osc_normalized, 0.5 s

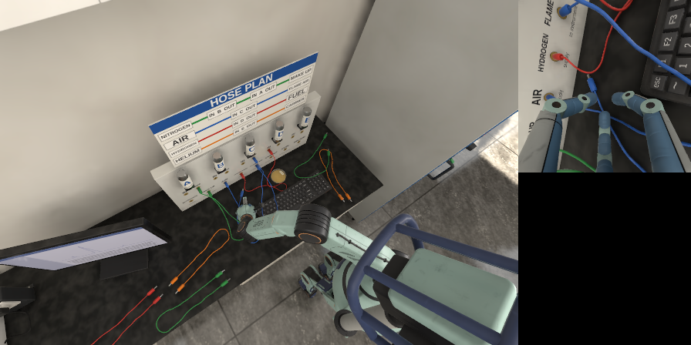R 552 279 47, 66 -31 -68, -62 28 -73, 26, tips 0 -21 146, 18 10 146, -18 10 146. Base. Camera 163 454 1216, 39 -26 -89, -53 -85 1

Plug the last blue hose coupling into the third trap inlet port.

[0.105, 0.001, 0.003, 0.001, -0.003, -0.250, 0.61, 0.000, 0.000, 0.000, 0.000, 0.000, 0.000, 0.000, 0.000, 0.000, 0.000, 0.000, 0.000]
